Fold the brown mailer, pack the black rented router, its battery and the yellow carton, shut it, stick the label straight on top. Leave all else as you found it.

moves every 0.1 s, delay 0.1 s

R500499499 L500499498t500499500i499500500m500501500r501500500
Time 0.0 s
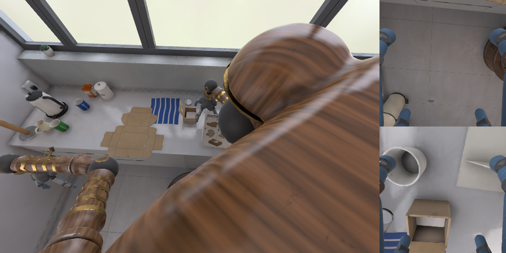C563 R536714390500600500431500427196t500390679i609500679m500609679r391500679e600649307 L310708271500600500569500573195t500610679i610500679m500390679r390500679e414638264 E453562

R497494502t500506500i494500500m500494500r506500500 L511499496t500494500i494500500m500506500r506500500
R493485508t500512500i489500500m500489500r511500500 L527498491t500488500i488500500m500512500r512500500
R491479512i489500500m500489500r511500500 L537497488t500489500i488500500m500512500r512500500
R491477513t500509500i489500500m500489500r511500500e497493525 L540496488t500491500i489500500m500511500r511500500
R491471510t500506500i489500500m500489500r511500500e508481531 L539497488t500494500i489500500m500511500r511500500
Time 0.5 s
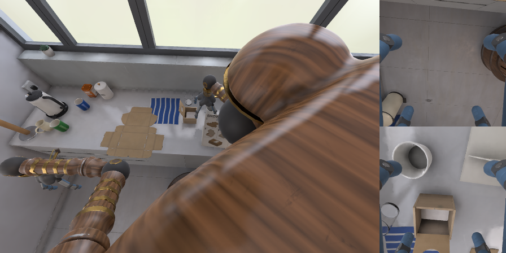C563 R532706395500600499431500427175t500403679i597500679m500597679r403500679e598648315 L324707268499600500568501573173t500597679i596500679m500404679r404500679e429645262 E453562

R491464507t500505500i489500500m500489500r511500500e517470535 L539498488t500495500i489500500m500511500r511500500
R492458503t500505500i489500500m500489500r511500500e515471531 L539498487t500495500i489500500m500511500r511500500
R492456500t500507500i489500500m500489500r511500500e507480524 L539498487t500493500i489500500m500511500r511500500
R493456498t500508500i489500500m500489500r511500500e501487520 L539498487t500492500i488500500m500512500r511500500
R493456498t500508500i489500500m500489500r511500500e506478524 L539497488t500491500i488500500m500512500r512500500e533506493
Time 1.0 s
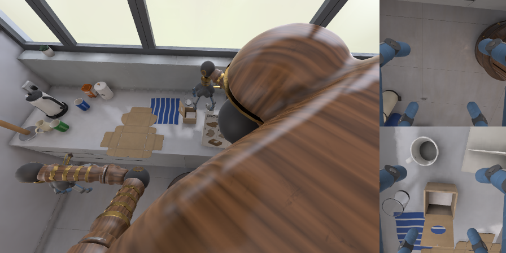C563 R527684397500600500431500427148t500413679i580500679m500580679r420500679e604635329 L345705261499600500569501573147t500587679i580500679m500420679r420500679e448654255 E453562

R493456499t500508500i489500500m500489500r511500500e509470528 L539497488t500491500i488500500m500512500r512500500e535495506
R494456500t500509500i489500500m500489500r511500500 L539497489t500491500i488500500m500512500r512500500e537486517
R496468499t500509500i488500500m500488500r512500500 L530499492t500491500i488500500m500512500r512500500e527487517
R498486499t500509500i488500500m500488500r512500500 L514500496t500491500i488500500m500512500r512500500e511493509
Rt500509500i488500500m500488500r512500500 Lt500491500i488500500m500512500r512500500
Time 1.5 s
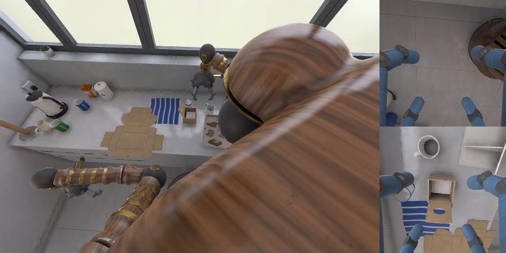C563 R524667397500600500431500427118t500426679i564500679m500564679r436500679e605625339 L361704257499600500569500573116t500573679i562500679m500438679r438500679e464651258 E453562

Rt500511500i487500500m500487500r513500500 L499500498t500489500i488500500m500512500r512500500
Rt500512500i487500500m500487500r513500500 Lt500488500i488500500m500512500r512500500
Rt500512500i487500500m500487500r513500500 Lt500488500i487500500m500513500r513500500
R501499498t500513500i487500500m500487500r513500500 Lt500487500i487500500m500513500r513500500
R502498497t500513500i493500500m500493500r507500500 L502499498t500487500i494500500m500506500r507500500
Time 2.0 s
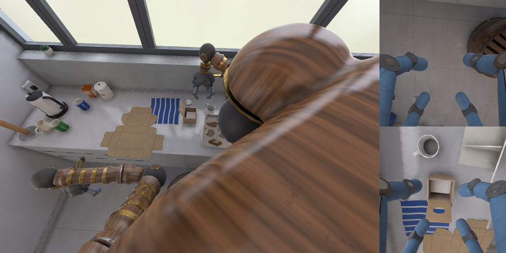C563 R524667397500600500431500427078t500446679i543500679m500543679r457500679e606625339 L362704257500600500569500573076t500553679i542500679m500458679r457500679e464651259 E453562

Rt500513499i494500499m500494499r506500499 Lt500487500i494500500m500506500r506500500
Rt500513499i496500499m500496499r504500499 Lt500487500r504500500
Rt500503499i493500498m500493498r507500498 Lt500497499i492500498m500508498r508500498
Rt500509496i481500493m500481493r519500493 Lt500489495i481500492m500519492r519500492
Rt500503500i499500500m500499500r501500500 Lt500497499i497500499m500503499r502500499
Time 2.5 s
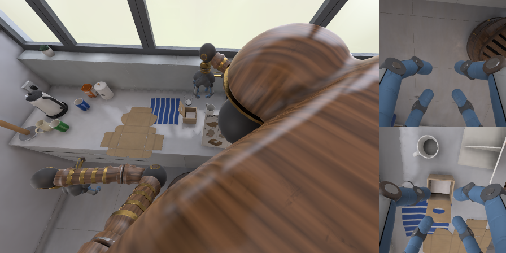C563 R525666397500600500431500427057t500458678i534500677m500534677r466500677e606625339 L362704257500600500569500573054t500540678i533500677m500467677r467500677e464651259 E453562

Rt500505499i495500498m500495498r505500498 Lt500490498i492500497m500508497r508500497
Rt500495503i509500504m500509504r491500504 Lt500503502i510500504m500490504r490500504
Rt500500501 Lt500502502i508500503m500492503
Rt500505498i494500498m500494498r506500498 B500504496
Rt500515494i480500491m500480491r520500491 B501511490
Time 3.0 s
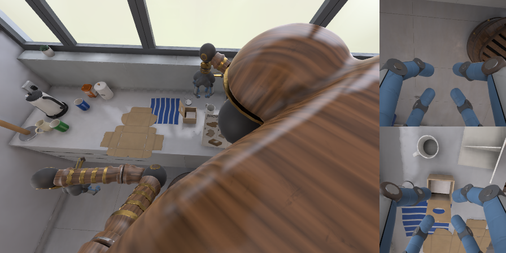C563 R525667397500600500431500427054t500462678i535500678m500535678r465500678e606625339 L362704257500600500569500573054t500538679i536500679m500464679r464500678e464651258 E453562

Rt500501500i499500500m500499500r501500500 B502519484
Rt500496503i510500504m500510504r490500504 B502526479
Rt500492504i515500506m500515506r485500506 B503533473
B504540467
B505546461
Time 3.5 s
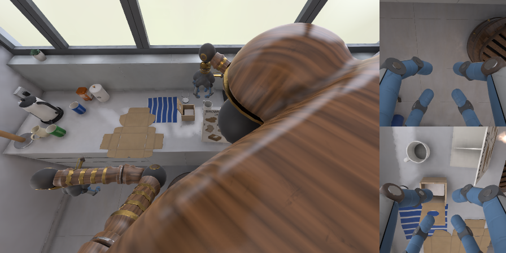C563 R524666396500600500432500427055t500463679i537500679m500537679r463500679e605625339 L361704256500600500568500573056t500538679i537500679m500463679r463500679e463651258 E453562

B506551457
B507555453
B507559449
B508563446
B508566443
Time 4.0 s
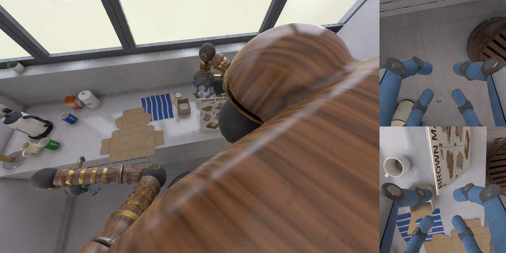C563 R524666397500600500431500427056t500462679i537500679m500537679r463500679e605625339 L361704257500600500569500573056t500538679i537500679m500463679r463500679e463651259 E453562

B509569441
L500500499 B509570441
B509570441
B509570440
B509569441
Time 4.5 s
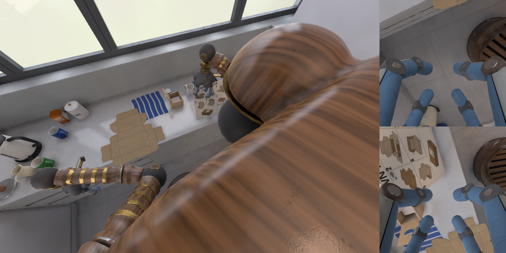C563 R524666397500600500431500427056t500462679i537500679m500537679r463500679e606625340 L362704257500600500568500573056t500538679i537500679m500463679r463500679e464651259 E453562

B508567443
B508564445
B507561447
B507557451
B506553455
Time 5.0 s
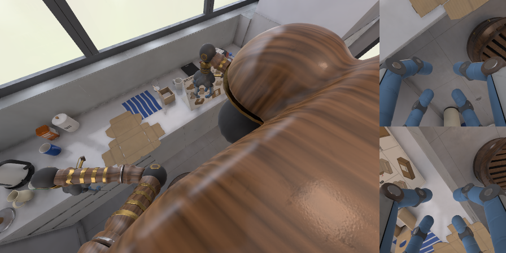C563 R525666397500600500431500427056t500462679i537500679m500537679r463500679e606625340 L362704257500600500569500573056t500538679i537500679m500463679r463500679e464651260 E453562

B505547460
B504541465
B504535470
B503529475
B502521482
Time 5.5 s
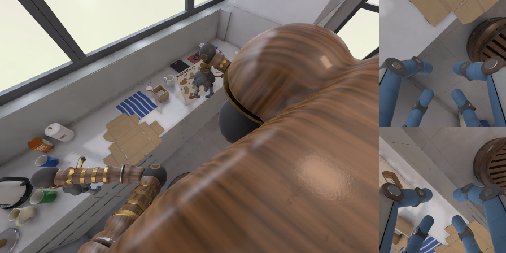C563 R525666397500600500431500427056t500462679i537500679m500537679r463500679e607625339 L362704257500600500569500573056t500538679i537500679m500463679r463500679e465651260 E453562

B501514488
B500507494
hold
hold
hold
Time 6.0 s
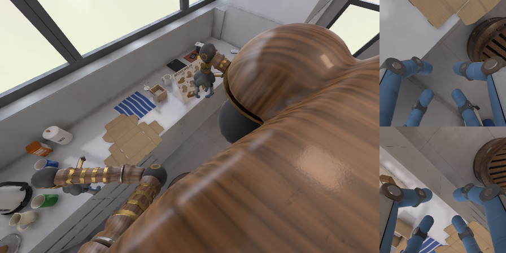C563 R525667397500600500431500427056t500462679i537500679m500537679r463500679e606625339 L362704257500600500569500573056t500538679i537500679m500463679r463500679e464651259 E453562

hold
hold
hold
hold
R501501497
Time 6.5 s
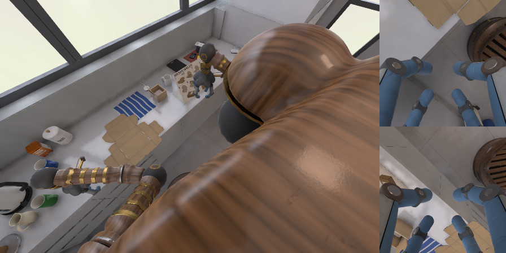C563 R525666397500600500432500427056t500462679i537500679m500537679r463500679e606625339 L362704257500600500569500573056t500538679i537500679m500463679r463500679e464651259 E453562

R502502496499501501500
R502502494498502501500
R501503492498502501500
R501504491498503501500
R501505490497503502500
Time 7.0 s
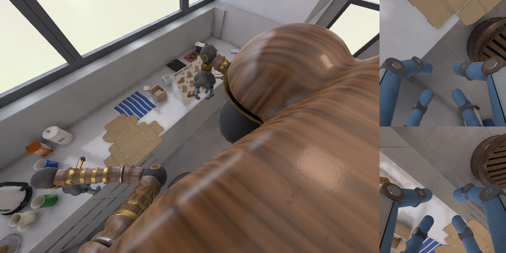C563 R525669394498600497429496430056t500462679i537500679m500537679r463500679e606628336 L362704257500600500569500573056t500538679i537500679m500463679r463500679e464651259 E453562

R501506488497503502500
R501507487496504503500
R501507486496505503500
R501507485496505503500
R500508483495505503500
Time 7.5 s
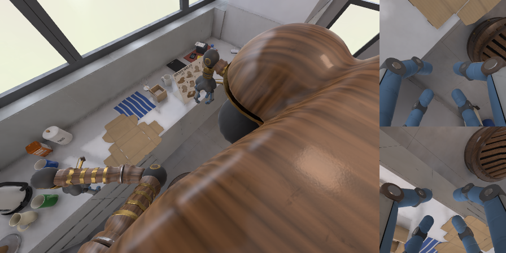C563 R526673387492599490424488436056t500462679i537500679m500537679r463500679e606633329 L362704257500600500569500573056t500538679i537500679m500463679r463500679e464651259 E453562

R499508482494505504500
R498508481494506504500
R498508481494507504500
R496508480493507505500
R495507479493507505500e492516481
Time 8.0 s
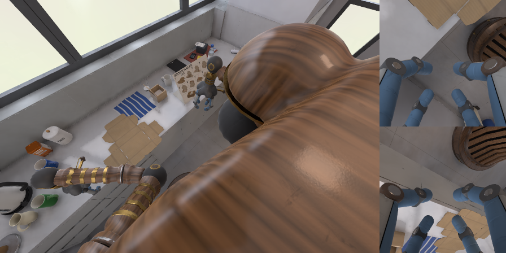C563 R524678377482596480419474448056t500462679i537500679m500537679r463500679e605640319 L362704257500600500569500573056t500538679i537500679m500463679r463500679e464651259 E453562

R494506479493507505500e490517480
R492505479493507506500e490517480
R491504479492507506500e489516480
R489503479492508506500e487516480
R487502479492508507500e486516479
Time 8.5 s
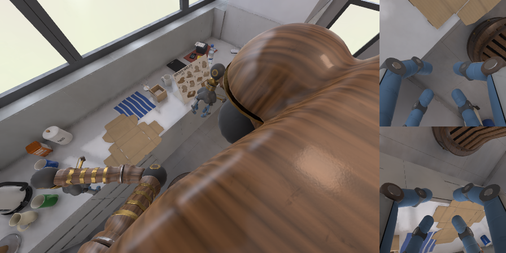C563 R519681366468590471416459465056t500462679i537500679m500537679r463500679e599650306 L362704257500600500568500573056t500538679i537500679m500463679r463500679e464651259 E453562

R486500480492508508500e484517479
R485498482492508508500e482517480
R483497483492508508500e480516482
R481496483492508508500e478516482
R480494485492507508500e476515483
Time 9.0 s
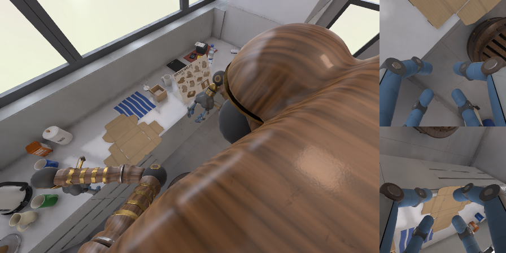C563 R509680357450579465420442486056t500462679i537500679m500537679r463500679e589659294 L362704257500600500569500573056t500538679i537500679m500463679r463500679e464651259 E453562

R478493486492507508500e474515485
R475493487492507508500e472515486
R472493487492506508500e469514487
R468494488492505508500e467513489
R463495488492505507500e466513491
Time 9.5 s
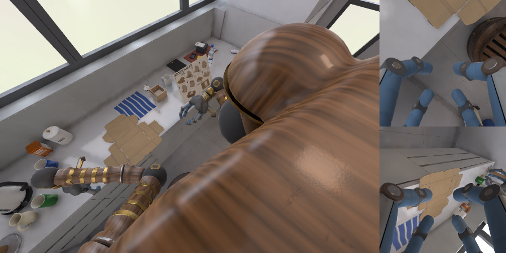C563 R492676350432563461430429507056t500462679i537500679m500537679r463500679e574667285 L362704257500600500568500573056t500538679i537500679m500463679r463500679e464651259 E453562

R458496487492504505500e464512494
R455497487493502504500e463510496
R454498487494501504500e464508498
R454496488495500503500e465507500
R454494489496500502500e466506503
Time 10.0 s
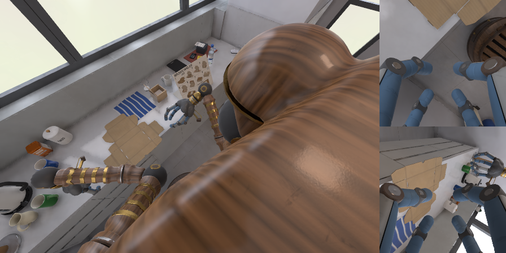C563 R469674344427553456435426518056t500462679i537500679m500537679r463500679e555672283 L362704257500600500569500573056t500538679i537500679m500463679r463500679e465651259 E453562

R454492489496500501500e467505504
R454489490497500501500e467503506
R454486492498500502500e468502507
R455484493e469501509
R457483494499500501500
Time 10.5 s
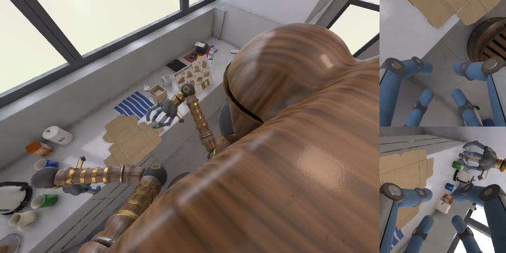C563 R443668340426549453437425521056t500462679i537500679m500537679r463500679e538673286 L362704257500600500569500573056t500538679i537500679m500463679r463500679e465651259 E453562

R458481495500499501500
R460480495
R461479496501500500500e474497516
R463478497502500500500e477496518
R461475499503501500500e475494523
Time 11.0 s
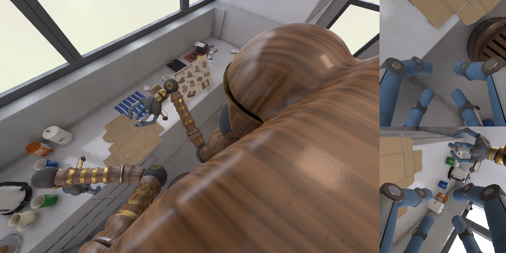C563 R422658338427549452437425520056t500462679i537500679m500537679r463500679e524672294 L362704257500600500569500573056t500538679i537500679m500463679r463500679e465651259 E453562

R464476499504501499500e476493523
R469479499504500498500e480493522
R472480500505501498500e482492523
R474481501505501498500e485491523
R477483501505501498500e487491524
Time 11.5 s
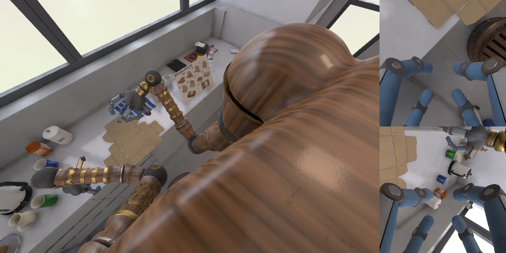C563 R404647339429555457434426514056t500462679i537500679m500537679r463500679e513668307 L363704257500600500569500573056t500538679i537500679m500463679r463500679e465651259 E453562

R479485502506501498500e489491525
R481487503506502497500e490490525
R483488503506502497500e492489525
R485490503507502496500e494489526
R487493504507502496500e496489526
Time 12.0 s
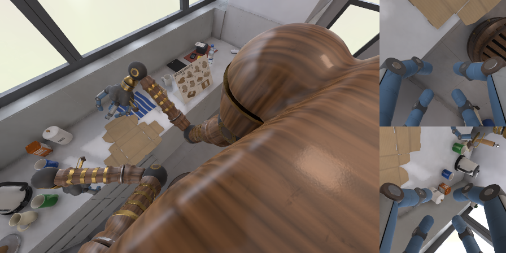C563 R394640341432564466430429508056t500462679i537500679m500537679r463500679e508662320 L363704257500600500569500573056t500538679i537500679m500463679r463500679e465651259 E453562

R489495505507502496500e498488525
R491498506507503496500e500488525
R494500507507503495500e501488525
R496502508507503495500e502488524
R497503508507503495500e504487524
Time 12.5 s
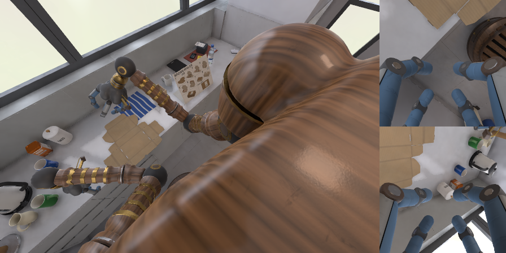C563 R389641346437574478424435502056t500462679i537500679m500537679r463500679e508656333 L363704257500600500569500573056t500538679i537500679m500463679r463500679e466651259 E453562

R498505509508503495500e505487524
R500507510507502495500e506487523
R503508510507502495500e507487522
R505508510507503495500e508487522
R506509510507503495500e508486522
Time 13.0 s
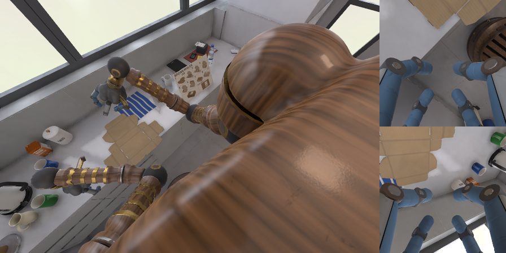C563 R390645353443582492418443498056t500462679i537500679m500537679r463500679e512649345 L363704257500600500569500573056t500538679i537500679m500463679r463500679e466651259 E453562

R507510510507502494500e508486521
R508510511507502494500e509486520
R510511512506502495500e510486519
R511511511506502495500e511486518
R512511511506501494500e510486516
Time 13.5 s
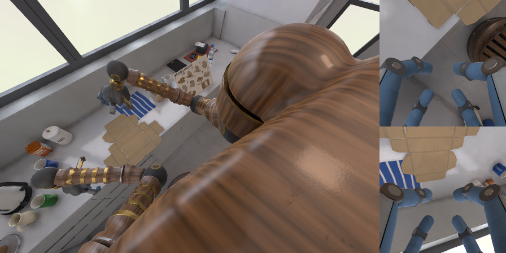C563 R395652360452587505412452495056t500462679i537500679m500537679r463500679e519642355 L363704257500600500569500573056t500538679i537500679m500463679r463500679e466651259 E453562

R513511511505501494500e509486515
R513512510505502495500e510488515
R513512510505502495500e510488514
R513511510504501495500e508488513
R514510510504501495500e508489511
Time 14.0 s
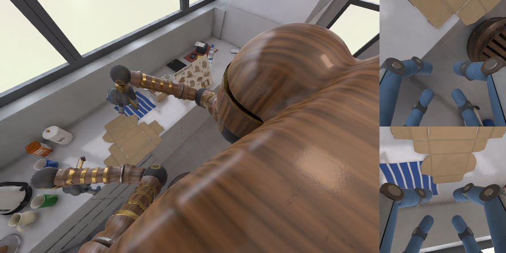C563 R403660368462591516408462493056t500462679i537500679m500537679r463500679e525636363 L363704257500600500569500573056t500538679i537500679m500463679r463500679e465651259 E453562

R514510509504502495500e508490510
R513509508504502496500e507490509
R512509507503501496500e507491508
R512508506502501496500e506492507
R511507506502501497500e505492506
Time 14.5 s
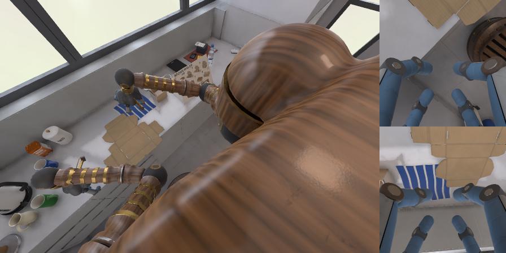C563 R410665373469592522405469494056t500462679i537500679m500537679r463500679e530632367 L363704257500600500569500573056t500538679i537500679m500463679r463500679e465651259 E453562

R509506505503501497500e504494505
R508505504502501497500e502495505
R507504502501501498500e502495504
R506502502501501499500e502496503
R504501501501500499500e501497502
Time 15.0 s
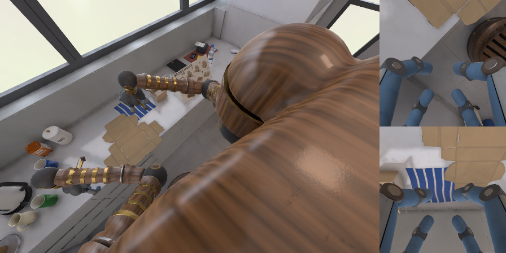C563 R414668376472593526404473495056t500462679i537500679m500537679r463500679e533629369 L363704257500600500569500573056t500538679i537500679m500463679r463500679e465651259 E453562

R503501500
hold
hold
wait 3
L500499499
L499498500
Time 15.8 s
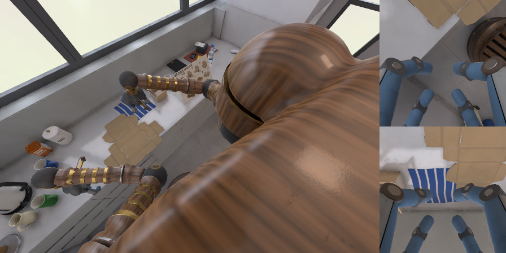C563 R414668376473593526404473494056t500462679i537500679m500537679r463500679e534629369 L362704257500600500569500573056t500538679i537500679m500463679r463500679e465651259 E453562

L498497501500500501500
L497497501500501501500
L496495502501501501500
L495494503501501502500
L494493504e496501499
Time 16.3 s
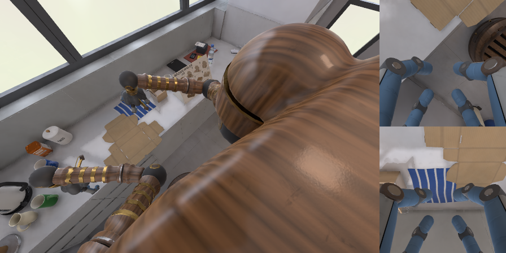C563 R414668376473593526404473494056t500462679i537500679m500537679r463500679e534629369 L360702259498600500570501572056t500538679i537500679m500463679r463500679e464650259 E453562

L493492505500501502500e494502498
L492490505501502503500e494501500
L492489506501502503500e494500501
L491488507501502503500e493500501
L490488508501502504500e493500501
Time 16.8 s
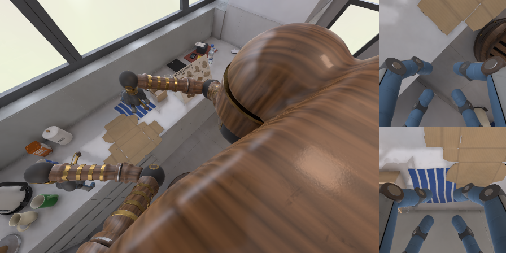C563 R414668376473593526404473494056t500462679i537500679m500537679r463500679e534629369 L356697263493600501571504570056t500538679i537500679m500463679r463500679e462651259 E453562

L489486509501503504500e493500501
L489485510501503504500e492500500
L489484510501503504500e492500500
L489483511501503505500e492501500
L489482512501503505500e492501500
